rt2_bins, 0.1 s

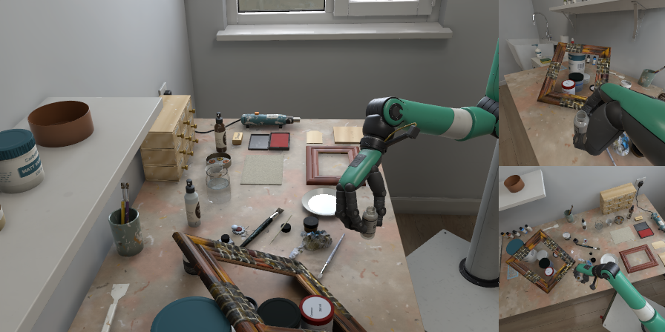R 561 -28 129, 11 44 -89, 97 -24 0, 26, tips 21 33 153, 30 80 155, 6 78 154. Camera 1315 502 834, -53 -67 -52, -77 63 -4

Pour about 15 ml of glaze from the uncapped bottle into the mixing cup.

0 128 110 131 126 129 126 231 128 128 128 128 128 128 128 128 128
